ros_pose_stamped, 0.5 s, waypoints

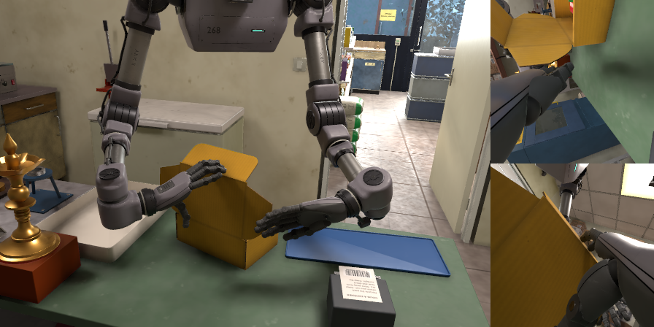R 281 -119 168, -14 83 -53, -9 52 85, 96, tips 15 -37 107, 30 136 101, 5 133 105, -19 133 102, -44 123 84. L 515 40 134, 60 -58 -55, 69 72 0, 30, tips 56 -104 75, 30 -143 97, 5 -153 102, -20 -144 98, -44 -122 85. Base. Camera 1192 -268 607, -90 25 -35, 25 97 3
right_pose: {position: {x: 0.2814, y: -0.1188, z: 0.1680}, orientation: {x: 0.075, y: -0.872, z: -0.482, w: 0.042}}
right_gripper: {position: 0.0960}
right_thumb: {thumb_x: 0.0148, thumb_y: -0.0374, thumb_z: 0.1068}
right_index: {index_x: 0.0295, index_y: 0.1362, index_z: 0.1010}
right_middle: {middle_x: 0.0050, middle_y: 0.1333, middle_z: 0.1054}
right_ring: {ring_x: -0.0189, ring_y: 0.1329, ring_z: 0.1018}
right_little: {little_x: -0.0445, little_y: 0.1230, little_z: 0.0844}
left_pose: {position: {x: 0.5153, y: 0.0402, z: 0.1342}, orientation: {x: 0.328, y: 0.817, z: -0.178, w: 0.440}}
left_gripper: {position: 0.0296}
left_thumb: {thumb_x: 0.0556, thumb_y: -0.1035, thumb_z: 0.0748}
left_index: {index_x: 0.0303, index_y: -0.1433, index_z: 0.0970}
left_middle: {middle_x: 0.0050, middle_y: -0.1530, middle_z: 0.1017}
left_ring: {ring_x: -0.0201, ring_y: -0.1443, ring_z: 0.0975}
left_little: {little_x: -0.0442, little_y: -0.1218, little_z: 0.0855}
base: {forward: 0.0000, left: 0.0000, turn_left: 0.000}

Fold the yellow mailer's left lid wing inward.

right_pose: {position: {x: 0.2799, y: -0.1170, z: 0.1501}, orientation: {x: 0.075, y: -0.873, z: -0.479, w: 0.042}}
right_thumb: {thumb_x: 0.0149, thumb_y: -0.0374, thumb_z: 0.1072}
right_index: {index_x: 0.0287, index_y: 0.1276, index_z: 0.1078}
right_middle: {middle_x: 0.0050, middle_y: 0.1314, middle_z: 0.1064}
right_ring: {ring_x: -0.0185, ring_y: 0.1326, ring_z: 0.1023}
right_little: {little_x: -0.0448, little_y: 0.1249, little_z: 0.0813}
left_pose: {position: {x: 0.5150, y: 0.0403, z: 0.1341}, orientation: {x: 0.328, y: 0.817, z: -0.178, w: 0.440}}
left_gripper: {position: 0.0297}
left_thumb: {thumb_x: 0.0564, thumb_y: -0.1028, thumb_z: 0.0747}
left_index: {index_x: 0.0305, index_y: -0.1427, index_z: 0.0974}
left_middle: {middle_x: 0.0050, middle_y: -0.1530, middle_z: 0.1016}
left_ring: {ring_x: -0.0199, ring_y: -0.1439, ring_z: 0.0979}
left_little: {little_x: -0.0439, little_y: -0.1214, little_z: 0.0859}
base: {forward: -0.0002, left: 0.0001, turn_left: 0.000}
